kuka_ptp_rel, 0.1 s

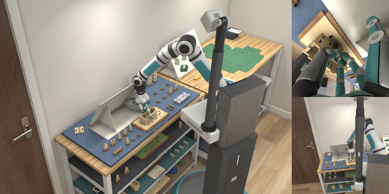R joints -39 33 107 0 46 112, 440 312 83, -8 -7 -99, 29 -96 4, 4, tips 0 -9 145, 91 -29 144, 6 9 148, -6 9 147, -91 -30 144. Torso joints 697. Base. Camera -1073 1237 1461, 69 -43 -58, -54 -84 -1

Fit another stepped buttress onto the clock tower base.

GRIP(5.6)
